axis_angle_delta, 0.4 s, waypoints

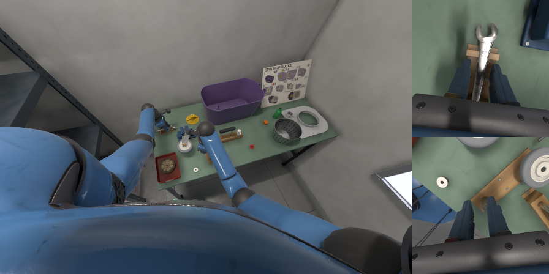R 437 100 149, 7 6 -100, 100 -5 7, 24. L 608 411 30, 14 -26 -95, -88 -48 0, 32. Base. Camera 97 15 853, 51 11 -85, 21 -98 0

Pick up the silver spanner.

right position: -1.6 -6.3 0.4; rotation: 0.21 -0.29 -0.93 4.7
left position: 0.0 0.0 0.0
base: 0.0 0.0 0.0
